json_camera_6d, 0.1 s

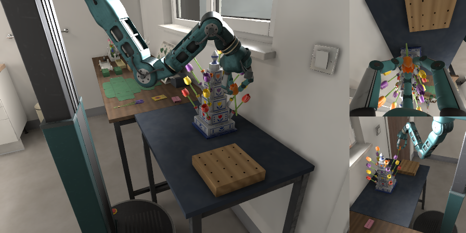R 211 -103 813, 16 66 73, -95 -9 30, 24, tips 0 -20 152, 19 11 153, -17 10 153. Base. Camera 608, -7 -88 -46
{"arm": {"position": [0.211, -0.103, 0.813], "rotation": [-0.266, 0.741, -0.616, -0.950, -0.095, 0.296], "gripper": 0.024, "thumb": [0.000, -0.020, 0.152], "index": [0.019, 0.011, 0.153], "middle": [-0.017, 0.010, 0.153]}, "base": [0.000, 0.000, 0.000]}

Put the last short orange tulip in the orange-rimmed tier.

{"arm": {"position": [0.189, -0.150, 0.829], "rotation": [-0.110, 0.794, -0.598, -0.979, 0.018, 0.204], "gripper": 0.009, "thumb": [0.000, -0.018, 0.152], "index": [0.016, 0.009, 0.152], "middle": [-0.014, 0.008, 0.151]}, "base": [0.000, 0.000, 0.000]}
